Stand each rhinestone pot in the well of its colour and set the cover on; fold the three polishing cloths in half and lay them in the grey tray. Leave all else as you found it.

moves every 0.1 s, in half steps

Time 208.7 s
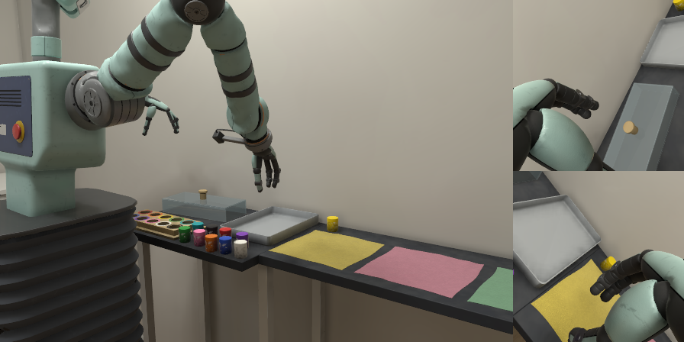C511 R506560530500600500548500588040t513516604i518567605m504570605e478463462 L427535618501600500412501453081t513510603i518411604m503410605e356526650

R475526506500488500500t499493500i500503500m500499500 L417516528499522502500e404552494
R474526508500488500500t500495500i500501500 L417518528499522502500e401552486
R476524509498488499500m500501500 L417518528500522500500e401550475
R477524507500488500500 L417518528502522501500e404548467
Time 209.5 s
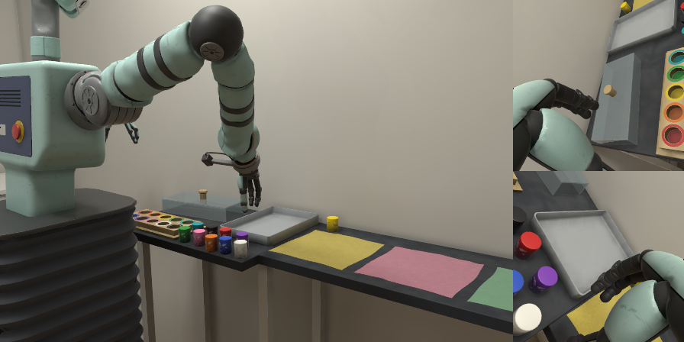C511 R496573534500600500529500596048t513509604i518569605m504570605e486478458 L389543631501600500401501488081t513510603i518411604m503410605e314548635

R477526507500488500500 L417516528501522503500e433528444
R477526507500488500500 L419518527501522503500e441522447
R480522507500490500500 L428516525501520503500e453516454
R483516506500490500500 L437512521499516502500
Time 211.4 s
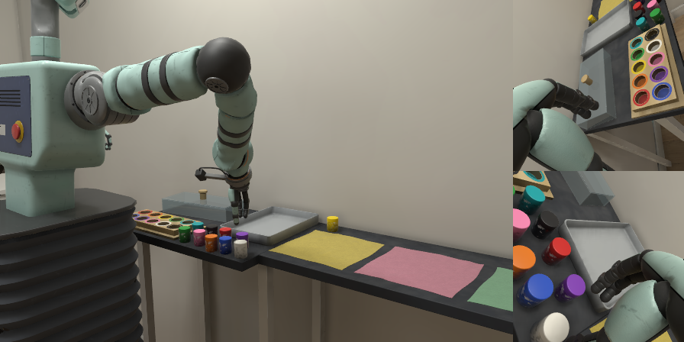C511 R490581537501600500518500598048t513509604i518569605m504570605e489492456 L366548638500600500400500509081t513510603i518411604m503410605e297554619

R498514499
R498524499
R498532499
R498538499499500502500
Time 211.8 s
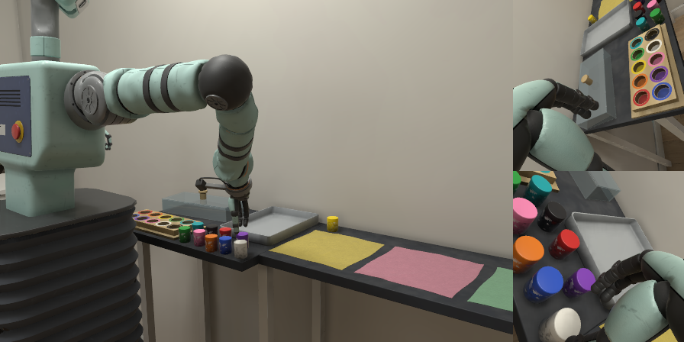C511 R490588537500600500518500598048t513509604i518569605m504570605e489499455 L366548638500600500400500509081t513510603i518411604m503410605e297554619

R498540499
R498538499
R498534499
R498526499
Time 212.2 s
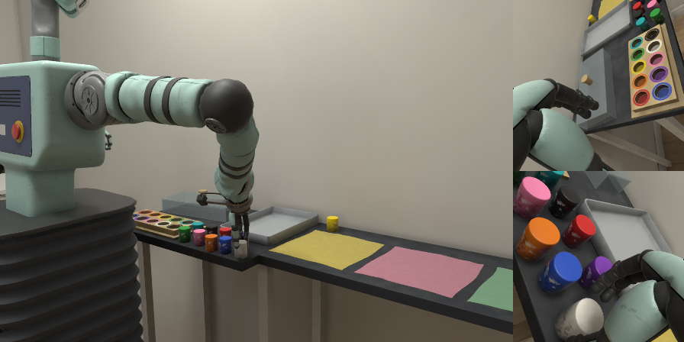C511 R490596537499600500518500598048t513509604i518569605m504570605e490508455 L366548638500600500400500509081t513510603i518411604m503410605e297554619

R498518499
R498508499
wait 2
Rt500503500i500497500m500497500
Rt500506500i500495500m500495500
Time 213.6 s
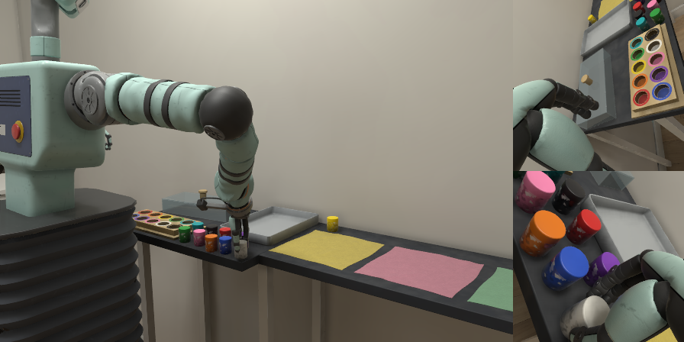C511 R490598537500600500518500598029t513516605i518558606m504558606e489511455 L366548638500600500400500509081t513510603i518411604m503410605e297554619

Rt500511498i500494498m500499499
Rt501514497i500493498m500499499
Rm500497498
Ri499492498m500495498
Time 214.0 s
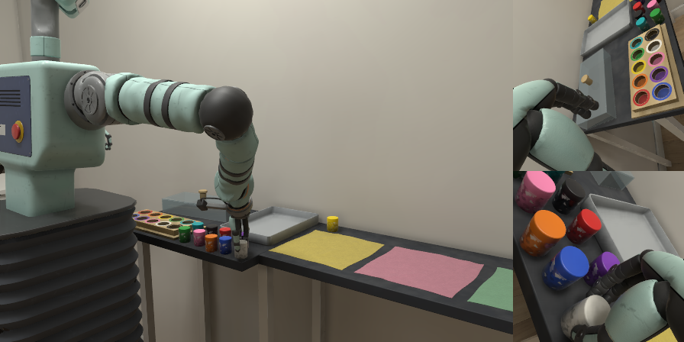C511 R490598537500600500518500598026t513519604i518557605m503559605e489511455 L366548638500600500400500509081t513510603i518411604m503410605e297554619

Ri499491498
Rt501512498m500495499
Rt501513497
R498494499
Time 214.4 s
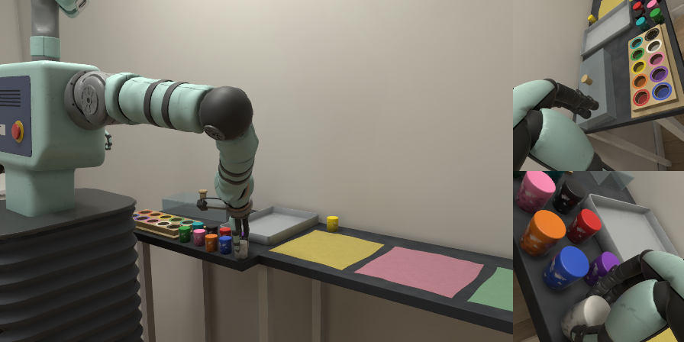C511 R490598537500600500518500598026t513519604i518557605m503558605e489512455 L366548638500600500400500509081t513510603i518411604m503410605e297554619

R498484499t501514497
R499470497i500491498
R499454497
R497442501
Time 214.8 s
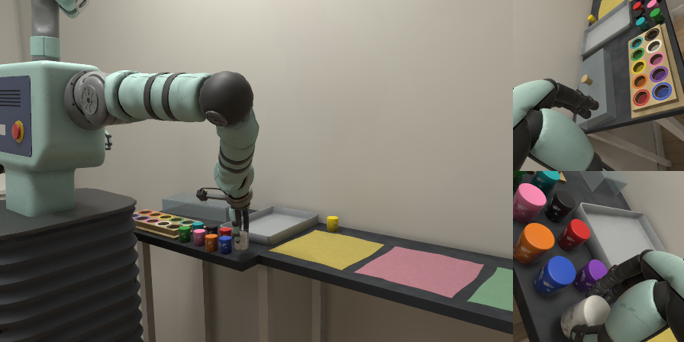C511 R490593537500600500518500598026t513519604i518557606m503559605e490505455 L366548638500600500400500509081t513510603i518411604m503410605e297554619

R487434511501498498500
R473434522501496498500
R457454537502494501500
R445476551502492501500
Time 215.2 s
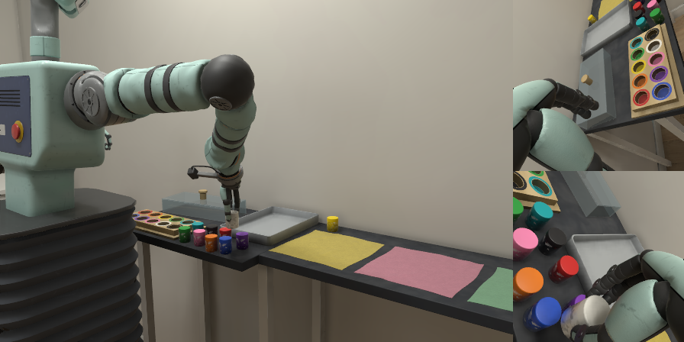C511 R483580543500600500515500599026t513519604i518557606m503559605e490499456 L366548638500600500400500509081t513510603i518411604m503410605e297554619

R440490555500492500500
R437496556500492500500
R436496558502490501500
R436494558502490501500
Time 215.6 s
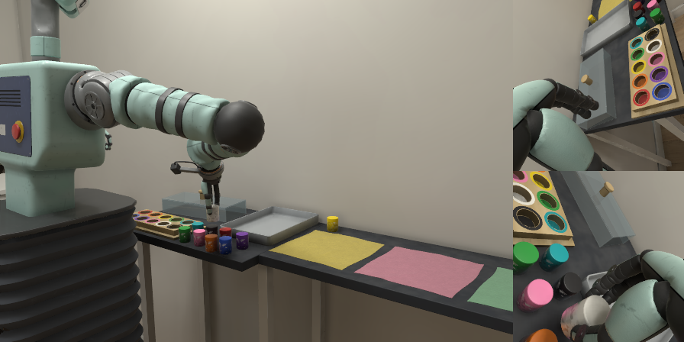C511 R469580556500600500508500600026t513519604i518557606m503559605e494518464 L366548638500600500400500509081t513510603i518411604m503410605e297554619

R435494555500490500500
R437496556500490500500
R437496556500492500500
R437494556500492500500
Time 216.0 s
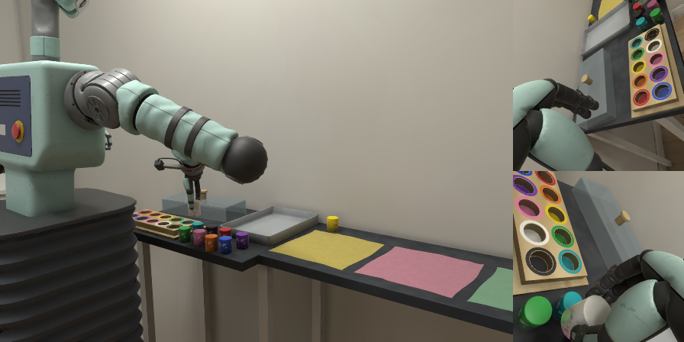C511 R455579569500600500501500600026t513519604i518557606m503559605e496536481 L366548638500600500400500509081t513510603i518411604m503410605e297554619

R437496556501490498500
R437496556503490499500
R437496556502492501500
R438496554500492500500
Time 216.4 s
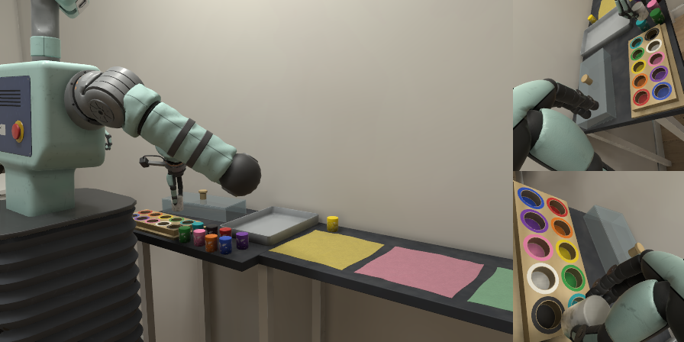C511 R441579582500600500494500600026t513519604i518557606m503559605e492547501 L366548638500600500400500509081t513510603i518411604m503410605e297554619

R438500554500490500500
R442508552502492501500
R458524536502494501500
R477540519
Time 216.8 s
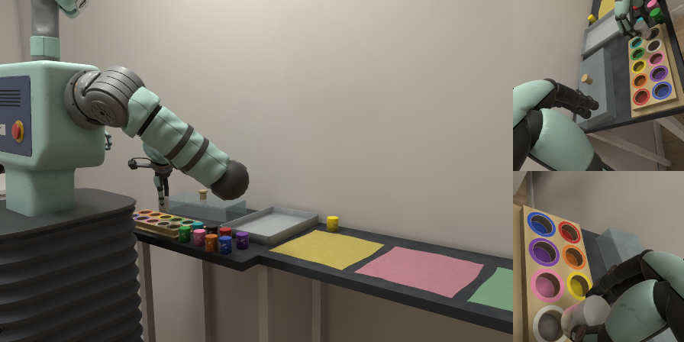C511 R430584592500600500489500599026t513519604i518557606m503559605e486553517 L366548639500600500400500509081t513510603i518411604m503410605e297554619

R491540504
R499528497
R500514496
hold
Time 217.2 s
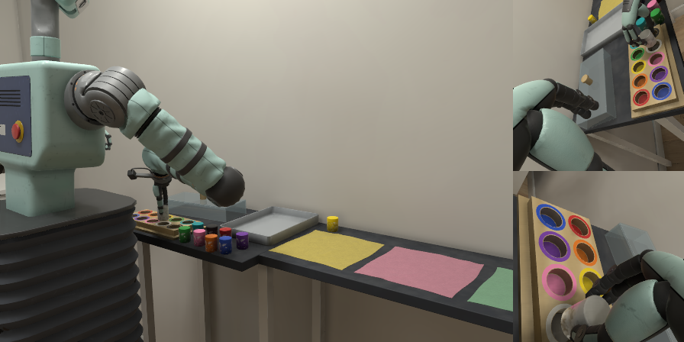C511 R430589592500600500488500599026t513519604i518557606m503559605e483556515 L366548638500600500400500509081t513510603i518411604m503410605e297554619

hold
hold
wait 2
R502498497
hold
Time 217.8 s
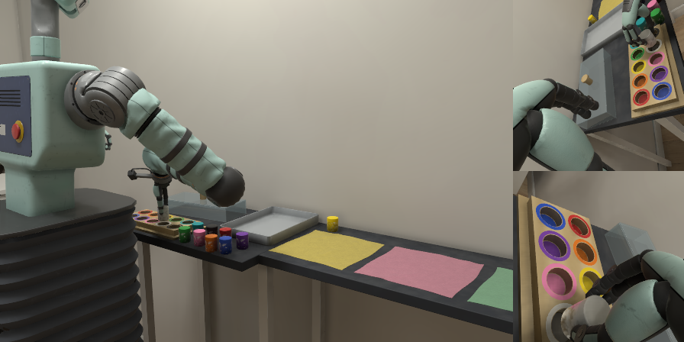C511 R430589592500600500489500599026t513519604i518557606m503559605e483556515 L366548638500600500400500509081t513510603i518411604m503410605e297554619

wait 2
R501498498
R499502497
R498506499
R498508499
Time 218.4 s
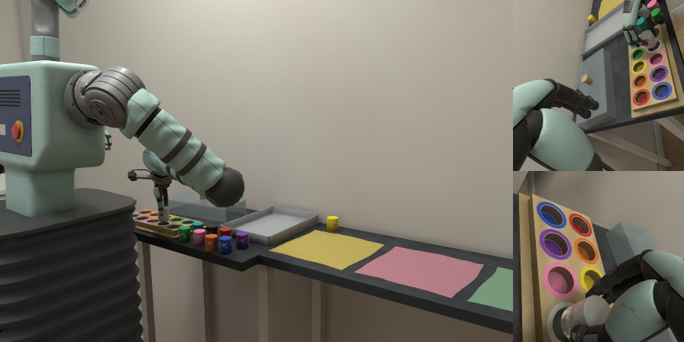C511 R430590592500600500489500599026t513519604i518557606m503559605e483557515 L366548639500600500400500509081t513510603i518411604m503410605e297554619

R499508497
R499508497
R499506497t502514497i498490497m501495498
R499506497
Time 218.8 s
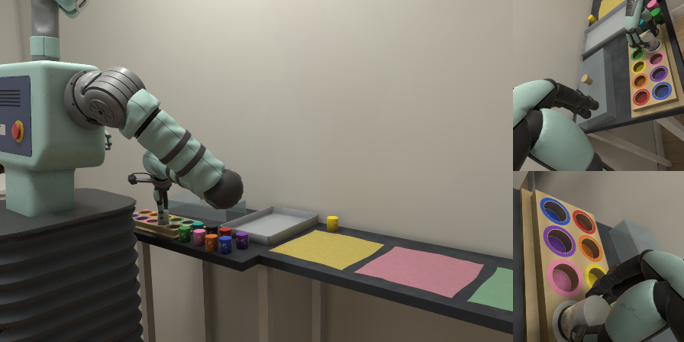C511 R430593592500600500489500599026t513519604i518557606m503559605e482558514 L366548638500600500400500509081t513510603i518411604m503410605e297554619

R501508498
R501508498
R499508497
R499508497
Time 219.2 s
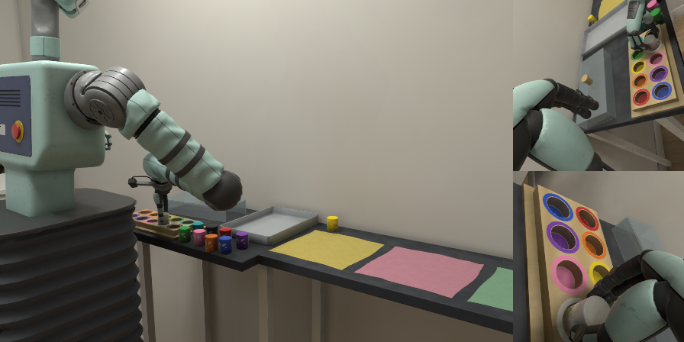C511 R430595592500600500489500599026t514519605i517557605m504558605e482558513 L366548638500600500400500509081t513510603i518411604m503410605e297554619

hold
R501500498
hold
hold
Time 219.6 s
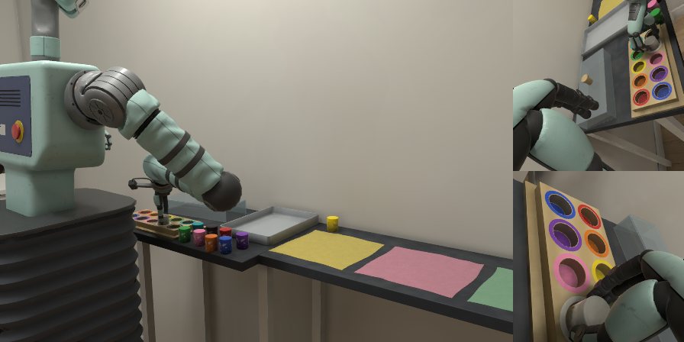C511 R430596592500600500489500599026t514519605i517557605m504558605e481559513 L366548638500600500400500509081t513510603i518411604m503410605e297554619

hold
Rt500507499i500496499m500498500
Rt501500500i500499500m500499500
Rt500499500i500501500m500501500
Rt500499500i500502500m500502500
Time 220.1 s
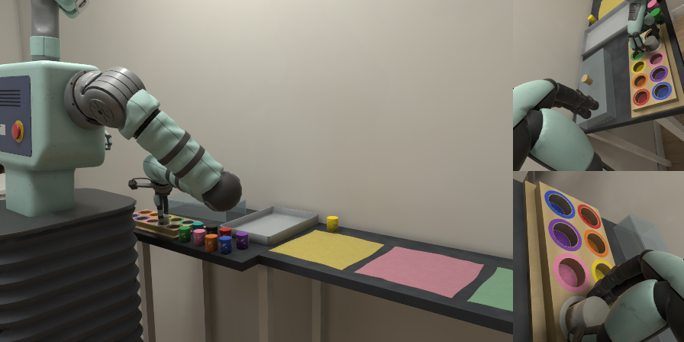C511 R430596592500600500489500599029t514517605i517558606m504559605e481559513 L366548639500600500400500509081t513510603i518411604m503410605e297554619

Rt500499500i500502500m500503500
Rt500498500i500503500m500503500
Rt499493500i500509500m500508500
Rt499494500
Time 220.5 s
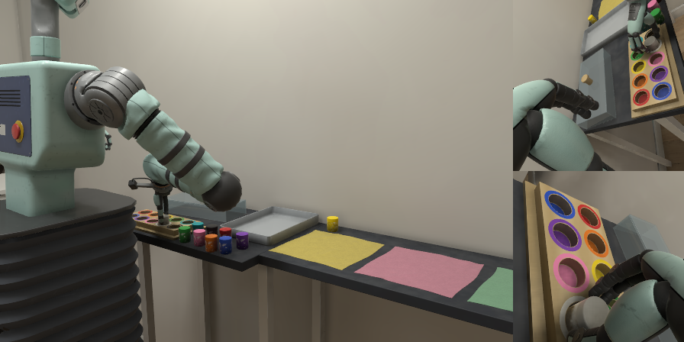C511 R430596592500600500489500599039t514513605i517564606m504565605e481559513 L366548638500600500400500509081t513510603i518411604m503410605e297554619

Rm500505500
Ri501502500
hold
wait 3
R499490497
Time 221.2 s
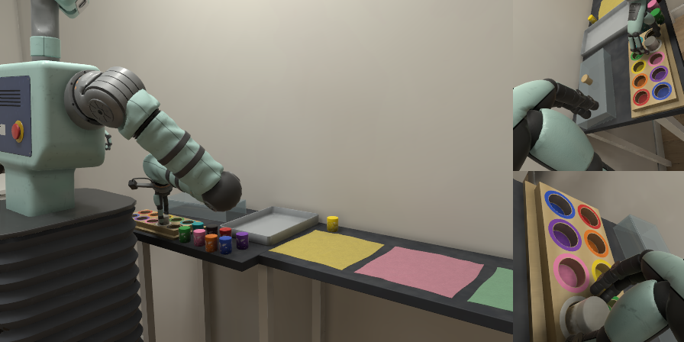C511 R430596592500600500489500599045t513510605i518568606m504568605e481559513 L366548638500600500400500509081t513510603i518411604m503410605e297554619

R499480497
R499470497
R502462497
R505454496497498501500
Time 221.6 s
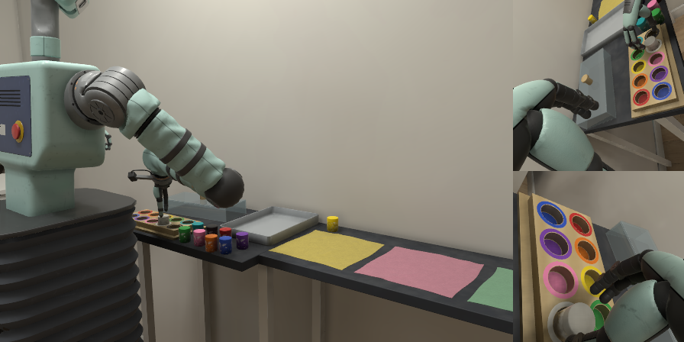C511 R430590592500600500489500599045t513510605i518568606m504568605e483557514 L366548639500600500400500509081t513510603i518411604m503410605e297554619

R511450493
R532462481
R549478471500498500500
R560488465500496500500
